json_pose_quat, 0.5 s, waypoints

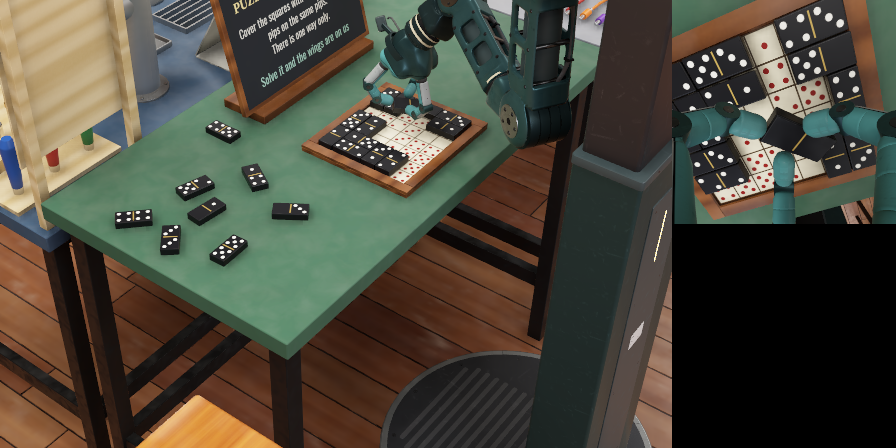R 355 -78 58, 15 -6 -99, -76 -65 -8, 33, tips 0 -24 135, 22 13 137, -22 12 137. Base. Camera -582 1295 1168, 48 -60 -64, -79 -62 0
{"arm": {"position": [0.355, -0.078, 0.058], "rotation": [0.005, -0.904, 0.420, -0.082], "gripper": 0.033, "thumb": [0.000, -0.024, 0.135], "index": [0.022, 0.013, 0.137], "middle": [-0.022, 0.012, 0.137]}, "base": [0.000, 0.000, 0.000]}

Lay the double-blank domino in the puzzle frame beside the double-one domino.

{"arm": {"position": [0.304, -0.082, 0.038], "rotation": [-0.043, -0.710, 0.702, -0.003], "gripper": 0.018, "index": [0.019, 0.011, 0.135], "middle": [-0.018, 0.010, 0.135]}}
